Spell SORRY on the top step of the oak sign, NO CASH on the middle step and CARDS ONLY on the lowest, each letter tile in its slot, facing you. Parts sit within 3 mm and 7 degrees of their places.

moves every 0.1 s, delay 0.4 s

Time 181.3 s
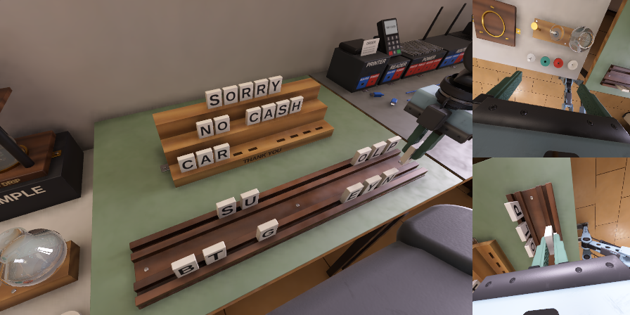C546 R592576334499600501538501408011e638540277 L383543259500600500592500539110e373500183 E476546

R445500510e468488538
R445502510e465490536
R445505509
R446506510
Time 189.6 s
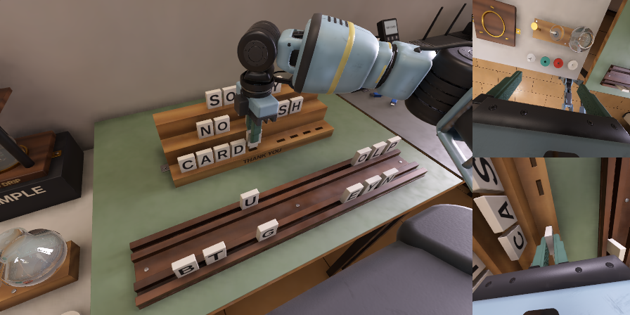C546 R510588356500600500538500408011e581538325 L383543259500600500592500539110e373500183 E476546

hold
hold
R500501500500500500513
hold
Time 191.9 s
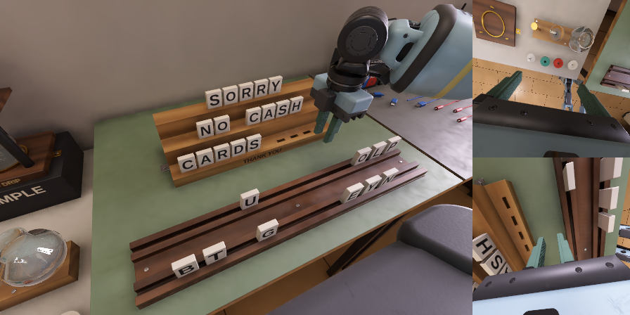C546 R557581348499600500538501408024e621538302 L383543259500600500592500539110e373500183 E476546

R514511498
R506507499
hold
R500500500
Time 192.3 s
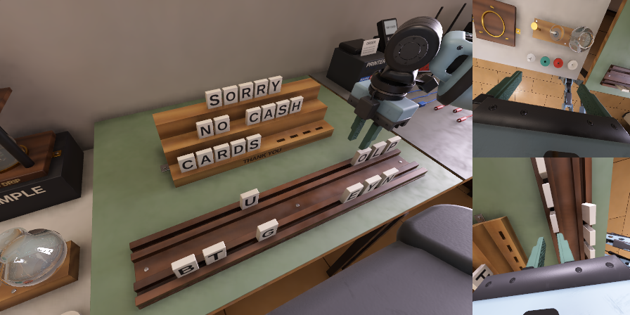C546 R575585345499600500538501408024e630540291 L383543259500600500592500539110e373500183 E476546

hold
R500502500
R500510500
R500519500
R500519500
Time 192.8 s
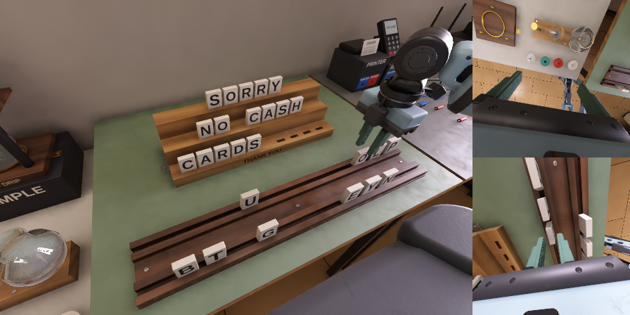C546 R577587345499600500538500408024e631540290 L383543259500600500592500539110e373500183 E476546

R500514500500500500476
R500508500
hold
R500502501
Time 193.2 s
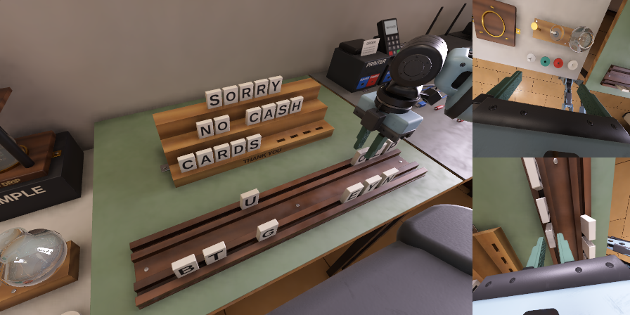C546 R577592345500600500538500408024e631541289 L383543259500600500592500539110e373500183 E476546

hold
hold
R500487500
R497473501
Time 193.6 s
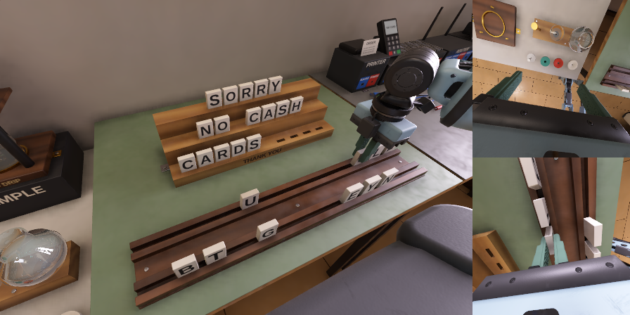C546 R577595345500600500538500408011e631541290 L383543259500600500592500539110e373500183 E476546

R483470507
R468476513e479492528
R458484517e472492534
R455492518e470491533
R455497517e467494531
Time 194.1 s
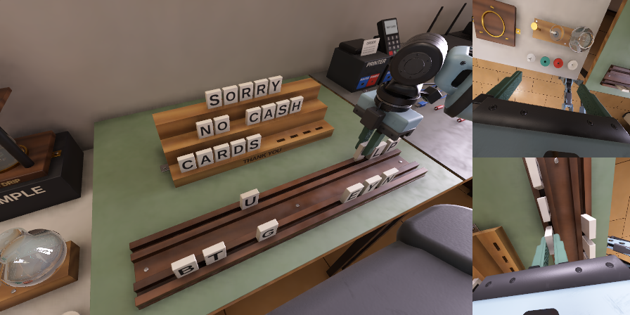C546 R574586346499600500538501408011e629540292 L383543259500600500592500539110e373500183 E476546

R455496517
R455501517
R456503518
R461506516
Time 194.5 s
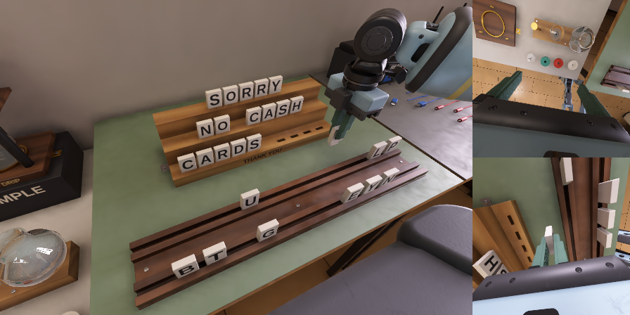C546 R556581354500600500538500408011e616536307 L383543259500600500592500539110e373500183 E476546

R468509512
R479511508
R488511505
R495507502
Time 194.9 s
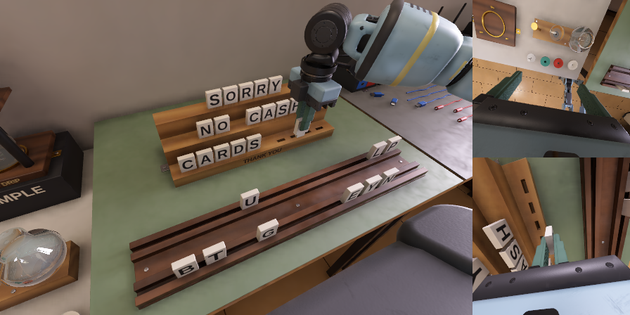C546 R537582362500600500538500408011e600536318 L383543259500600500592500539110e373500183 E476546

hold
R500500500
hold
R501501500
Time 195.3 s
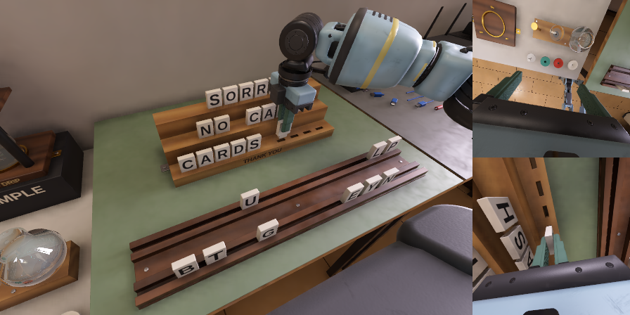C546 R530587364500600500538500408011e594537321 L383543259500600500592500539110e373500183 E476546

R501505500
R501510500
R500513500
R500513500
R500508500
hold
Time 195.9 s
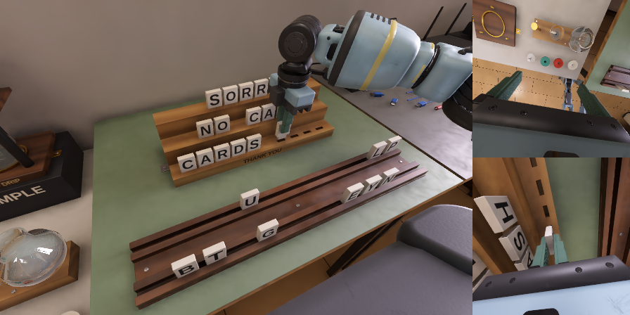C546 R531588364499600500538500408011e594538321 L383543259500600500592500539110e373500183 E476546

hold
R500501500500500500513
hold
hold
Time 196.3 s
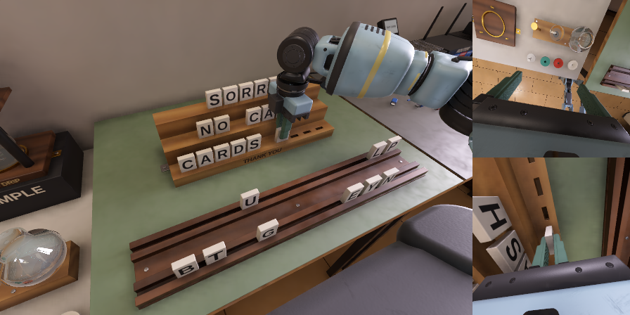C546 R531592364499600500538500408011e594540321 L383543259500600500592500539110e373500183 E476546

hold
hold
R500500500
hold
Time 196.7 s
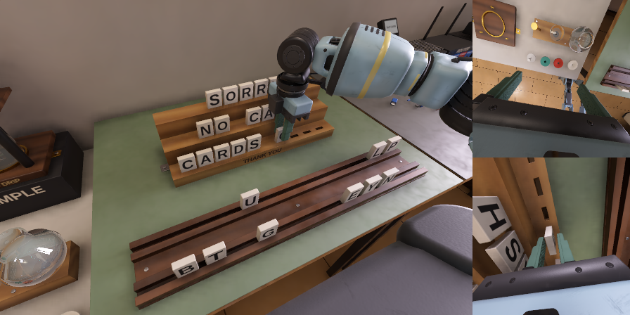C546 R531593364499600500538500408024e595540321 L383543259500600500592500539110e373500183 E476546

hold
R501484499
R504470497e502485499
R517469489
R532478479
R541486474
R543493473
R542497472
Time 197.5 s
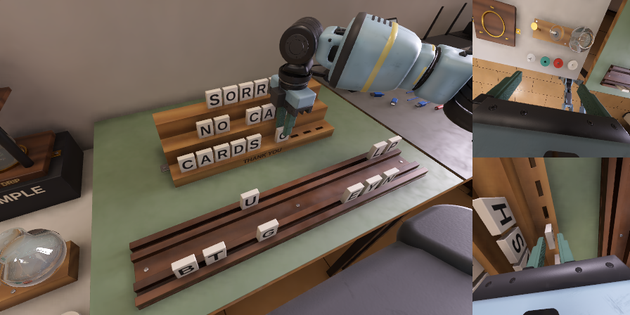C546 R532584363499600500538501408024e598536319 L383543259500600500592500539110e373500183 E476546

R542499472
R543502472
R543503472
R542505472
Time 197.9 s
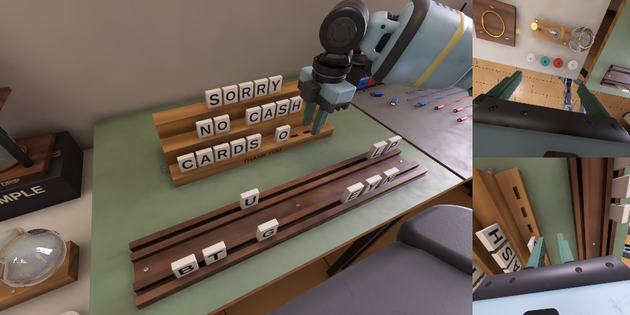C546 R549579352499600501538501408024e615536307 L383543259500600500592500539110e373500183 E476546

R541508473
R536510476
R530511480
R520512487
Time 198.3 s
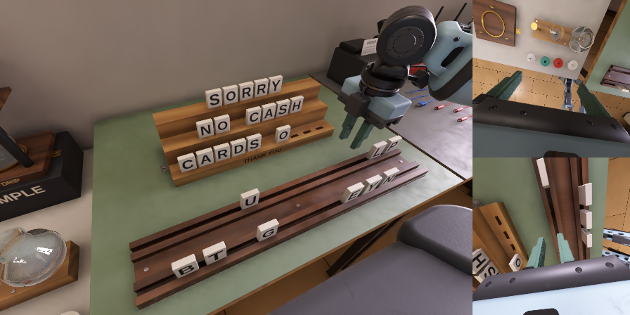C546 R568580339499600501538501408024e630539290 L383543259500600500592500539110e373500183 E476546

R512511493
R505507497
hold
hold
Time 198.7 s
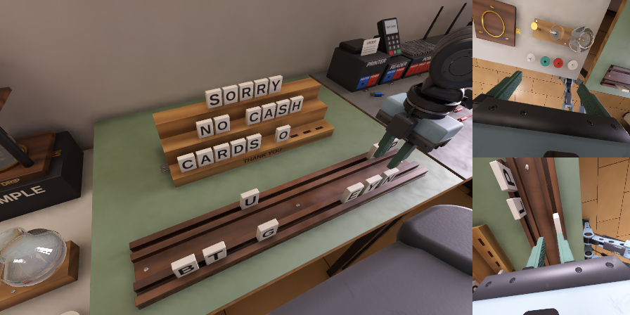C546 R583584329499600501538501408024e638540275 L383543259500600500592500539110e373500183 E476546

hold
R500511500
R500521500
R500520500
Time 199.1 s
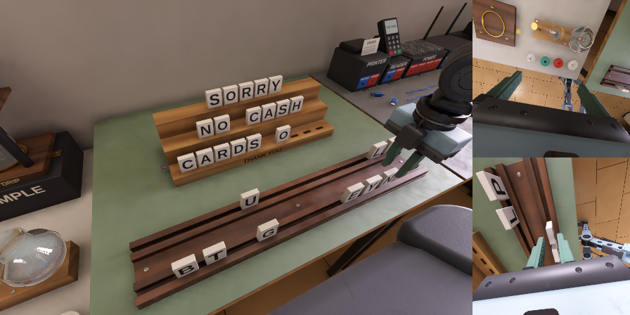C546 R585587327499600500538501408024e639540273 L383543259500600500592500539110e373500183 E476546

R500514500500500500476
R500508500
R500503500
hold
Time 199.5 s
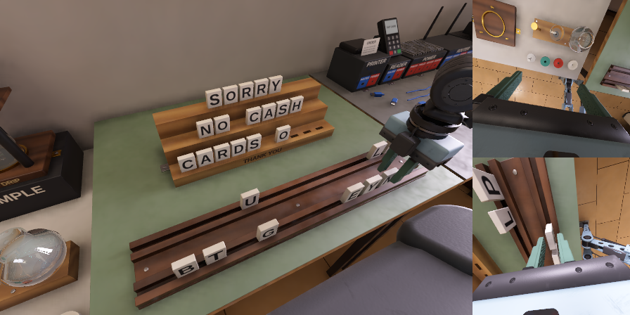C546 R585593328500600500538500408024e639540273 L383543259500600500592500539110e373500183 E476546

hold
hold
hold
R500484500
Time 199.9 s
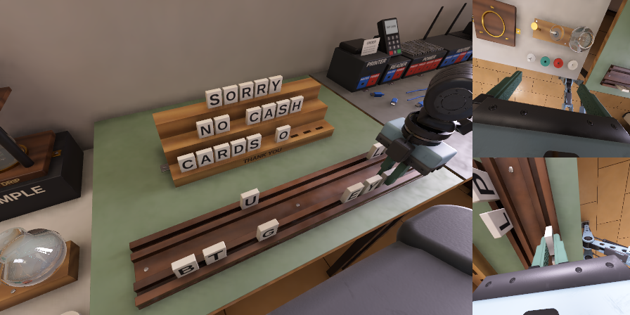C546 R585595328500600500538500408011e639540273 L383543259500600500592500539110e373500183 E476546

R499468501
R492461507
R484462515
R473473525
R465486531e475494545
R462496534e471491543 Le501497500
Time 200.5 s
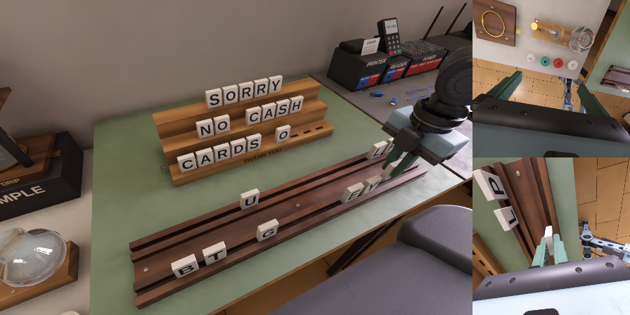C546 R583584329499600500538501408011e638540275 L383543259500600500592500539110e373500183 E476546

R461500535
R462504535
R462507534
R462510534
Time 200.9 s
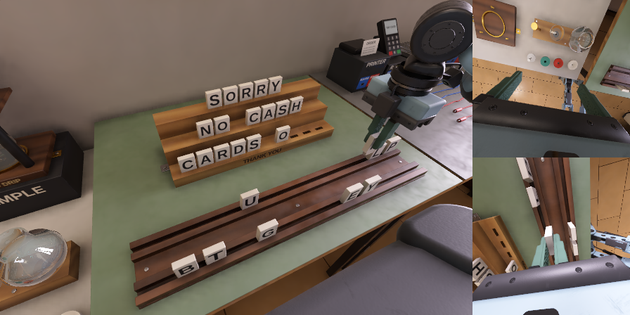C546 R570577341500600499538500408011e628538294 L383544259500600500592500539110e373499183 E476546

R463511533
R468514529e466500523
R474515524501500500500
R483515516
